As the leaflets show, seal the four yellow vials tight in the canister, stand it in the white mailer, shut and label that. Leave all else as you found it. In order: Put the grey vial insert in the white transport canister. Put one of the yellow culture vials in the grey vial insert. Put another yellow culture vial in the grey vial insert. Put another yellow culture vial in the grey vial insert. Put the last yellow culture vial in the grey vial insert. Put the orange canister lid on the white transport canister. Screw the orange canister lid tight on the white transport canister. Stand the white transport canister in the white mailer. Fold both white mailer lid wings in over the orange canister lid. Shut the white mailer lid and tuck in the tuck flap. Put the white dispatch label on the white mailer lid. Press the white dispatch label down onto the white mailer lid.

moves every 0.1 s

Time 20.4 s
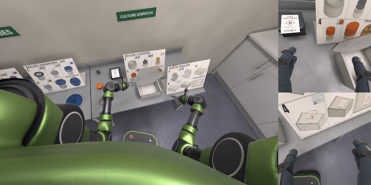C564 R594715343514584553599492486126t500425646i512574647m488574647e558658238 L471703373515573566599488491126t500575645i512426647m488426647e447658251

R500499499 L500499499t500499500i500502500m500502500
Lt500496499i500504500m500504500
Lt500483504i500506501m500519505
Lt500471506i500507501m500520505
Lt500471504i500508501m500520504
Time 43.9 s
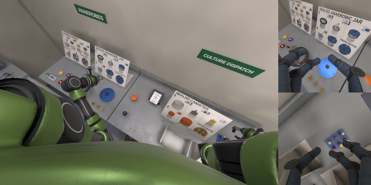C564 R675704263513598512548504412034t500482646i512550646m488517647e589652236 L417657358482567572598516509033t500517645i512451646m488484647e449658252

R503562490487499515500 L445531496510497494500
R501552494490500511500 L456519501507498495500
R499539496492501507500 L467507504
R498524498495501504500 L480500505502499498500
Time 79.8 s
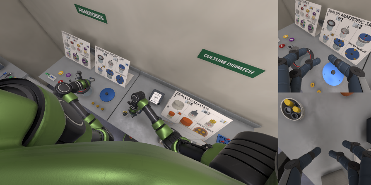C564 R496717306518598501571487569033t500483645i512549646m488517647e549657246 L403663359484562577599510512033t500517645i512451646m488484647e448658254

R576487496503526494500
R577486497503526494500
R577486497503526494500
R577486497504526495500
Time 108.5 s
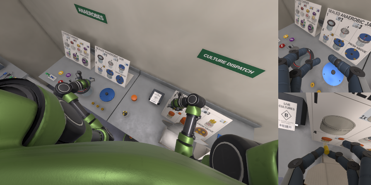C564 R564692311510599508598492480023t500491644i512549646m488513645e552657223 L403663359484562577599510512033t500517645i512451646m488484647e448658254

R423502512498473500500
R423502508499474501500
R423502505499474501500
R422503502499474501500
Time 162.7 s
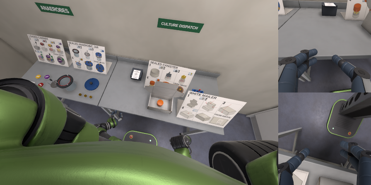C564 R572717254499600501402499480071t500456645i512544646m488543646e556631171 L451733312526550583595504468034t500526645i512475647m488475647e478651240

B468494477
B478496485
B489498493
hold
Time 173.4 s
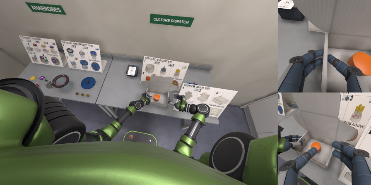C564 R566690331472558577594500534035t500474645i512526646m488525646e547657224 L517726354513564576598500483005t500512645i512490646m488490647e443658251

L484499496
L477499494
L471499493
L466499491
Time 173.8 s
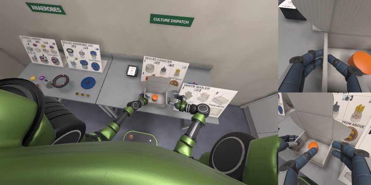C564 R566690330472558577594500534035t500474645i512526646m488525646e547657224 L511726352514564575598500483005t500512645i512490646m488490647e441657247

L463499491
L463500491
L465500492
L469499493
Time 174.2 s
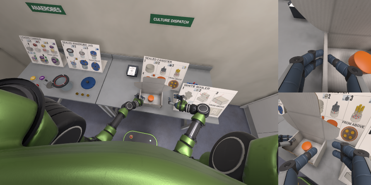C564 R566690331472558577594500534035t500474645i512526646m488525646e548657224 L500726350514564575598500482005t500513645i512490646m488490647e439656240

L475499494
L483499495
hold
hold
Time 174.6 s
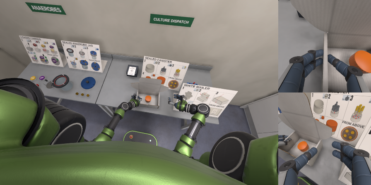C564 R566690331472558577594500534035t500474645i512526646m488525646e548657224 L494726349514564576598500483005t500513645i512490646m488491647e439656236

L498499499
hold
hold
hold
R499499503501499501500 Lt500496499i500503499m500504499
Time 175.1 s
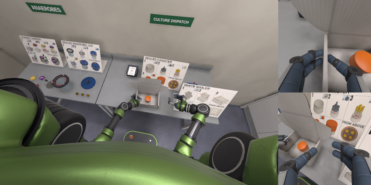C564 R566690331472558577594500534035t500474645i512526646m488525646e548657224 L493726349513564576598500483005t500513645i512490646m488490647e439656236

R497499508502497501500 Lt500499500i500501500m500501500
R496499513504494502500 Lt500501500i500498500m500498500
R495499515506492503500 L500498499t500503500i500497500m500497500
R495499518507491504500 L500496499t500504499i500496499m500496499
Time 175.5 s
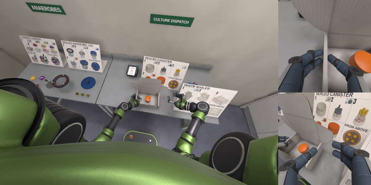C564 R565690334466554577592501540035t500474645i512526646m488525646e550657227 L493726349513564576598500483010t500515646i512488647m488488647e439656236

R494499522508490505500 L500492498t500508500i500492500m500491500
R492498528508489505500 L499482497t500510500i500488500m500487500
R491498533509488505500 L499470495
R490497535509488505500 L497460496501504499500
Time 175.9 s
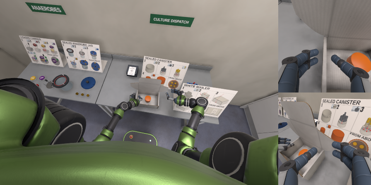C564 R563689342456546577587501549035t500474645i512526646m488525646e556658235 L493722348514564576598500483029t500524646i512478646m488477647e439655234

R491497533509489505500 L494456498503508498500t500502500
R492497527508489505500 L491459504505514497500
R494498521508490505500 L488465509507519496500
R495498517507491504500 L487470513509522495500
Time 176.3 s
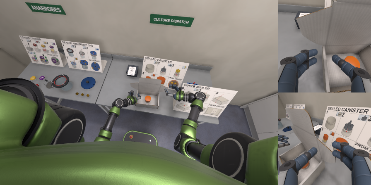C564 R560688352443535575580501560035t500474645i512526646m488525646e562657246 L491708349526560575595498468034t500526646i512475646m488475647e441654231

R496499514506492504500 L486470516509523494500
R496499512505494503500 L486465519510524493500
R497499510 L485458522510524493500
L483452526510524493500
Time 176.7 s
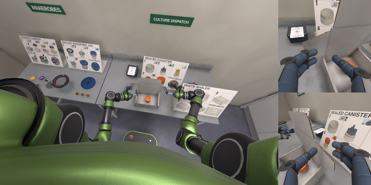C564 R559688356438530572576500565035t500474645i512526646m488525646e565656252 L487697355549550572584496446034t500526646i512475646m488475647e447656238

L481450529509524494500
L484460529509524494500
L488475526509524494500
L495494519509523493500
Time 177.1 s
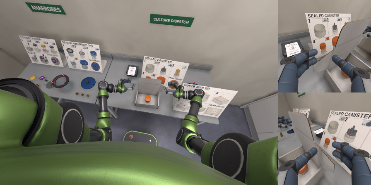C564 R559688356438529572576500565035t500474645i512526646m488525646e566655253 L484686363567541563569497428034t500526646i512475646m488475647e447658255

L501507513508521493500
L503510508507518494500
L503506506506514495500
L501502504
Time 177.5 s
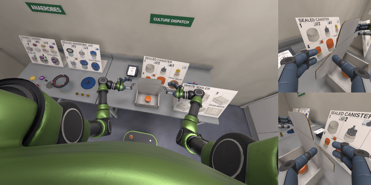C564 R559688356438529572576500565035t500474645i512526646m488525646e566656253 L484688366582530549552500414034t500526646i512475646m488475647e445657269

hold
hold
hold
hold
R501507501500499500500 L501508500
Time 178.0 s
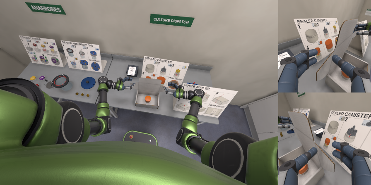C564 R559688356438529572576500565035t500474645i512526646m488525646e566656253 L484688367583529548550500413034t500526646i512475646m488475647e444656272

R501516503 L502516500
R502522503 L502523500
R501524502 L502524499
R501523500 L501523499
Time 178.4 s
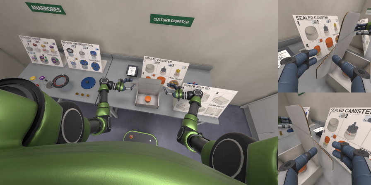C564 R559694357437529572575500566035t500474645i512526646m488525646e567655255 L485694367583529548550500413034t500526646i512475646m488475647e444656273

R500521499 L500521498
R500515498 L500515498
hold
hold
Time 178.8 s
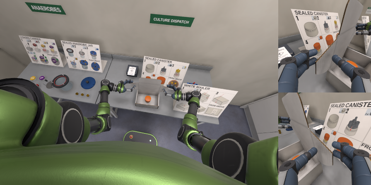C564 R559699357437529572575500566035t500474645i512526646m488525646e568654257 L485699367583529548550500413034t500526646i512475646m488475647e444656274

hold
hold
R499499499500501500500t500504500i500496500m500496500 L500499499499498501500t500496500i500504500m500505500
R499499499500502499500t500505500i500495500 L500499499499497501500t500495500i500505500m500506500
R499499499499504499500t500505500m500495500 L500499499499495502500t500495500m500506500
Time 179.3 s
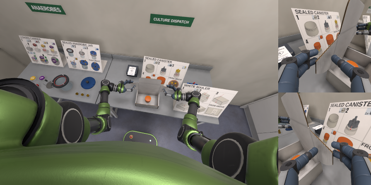C564 R559700357438530572576500565029t500477645i512523646m488523646e568654256 L485699367582530549551500414028t500523646i512478646m488478647e444656274

R499498498499506499500t500505500i500495500m500496500 L500499498499494502500t500495500i500505500m500506500
R499499498498506499500t500505500i500495500m500496500 L500499498499493502500t500495500i500505500m500506500
R499499498498507499500t500505500i500495500m500496500 L500499498499493502500t500495500i500505500m500506500
R499499499498506498500t500505500i500495500m500496500 L501499498499493502500t500495500i500505500m500506500
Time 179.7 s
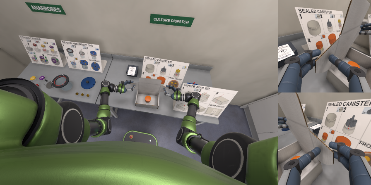C564 R559699357442531575579500561020t500482645i512518646m488519646e566655253 L485699367579532553556500417017t500518646i512482647m488484647e445657270

R499499499498507498500t500505500i500495500m500496500 L501499498499493502500t500495500i500505500m500506500
R499499499499506498500t500505500i500495500m500495500 L501499498499493502500t500495500i500505500m500506499
R499499498499507499500t500501500i500495500m500495500 L500499498499493502500t500499500i500505500m500502499
R499499497498507499500t500499500i500495500m500501500 L500499497498493502500t500501500i500505500m500501499
